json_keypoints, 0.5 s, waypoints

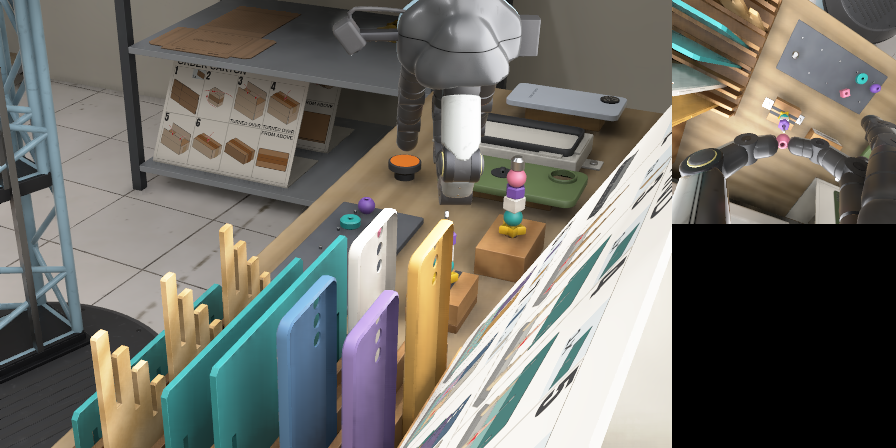R 778 99 132, -1 0 -100, -72 69 0, 11, tips 0 -19 158, 30 106 170, 0 15 160, -30 110 169. Camera 1310 -550 531, -64 61 -47, 69 72 0
{"arm": {"points": [778.7, 99.9, 251.6, 789.2, 88.8, 131.6, 766.9, 110.1, 131.6], "thumb": [0.0, -19.1, 157.9], "index": [30.3, 105.7, 170.3], "middle": [0.0, 15.0, 160.1], "ring": [-30.3, 109.9, 168.9]}}

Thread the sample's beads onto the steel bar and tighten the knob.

{"arm": {"points": [776.3, 100.8, 229.2, 783.1, 93.6, 109.2, 768.6, 107.5, 109.3], "thumb": [0.0, -16.2, 156.6], "index": [30.3, 105.8, 170.2], "middle": [0.0, 11.6, 158.8], "ring": [-30.3, 114.2, 165.4]}}
